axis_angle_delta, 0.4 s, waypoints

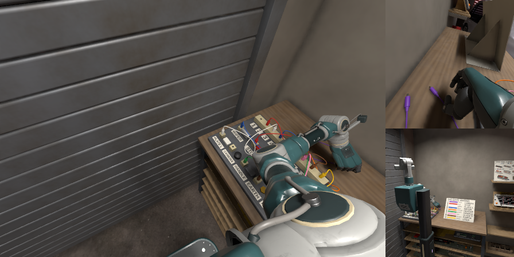R 138 -749 896, -4 -40 -91, -99 11 -1, 11, tips 17 29 107, 17 66 108, 7 43 74, -10 40 66, -22 39 60. Base. Head -25 52. Camera 120 -38 1542, 56 -26 -79, -42 -91 0

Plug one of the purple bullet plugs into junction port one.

position: -0.6 -4.6 -5.2; rotation: -0.98 0.10 -0.18 8.3; gripper: 1.1; thumb: -0.1 -0.1 0.0; index: 0.0 0.0 0.0; middle: 0.0 0.0 0.0; ring: 0.0 0.0 0.0; little: 0.0 0.0 0.0
base: 0.0 0.0 0.0
head: 0.1 0.0
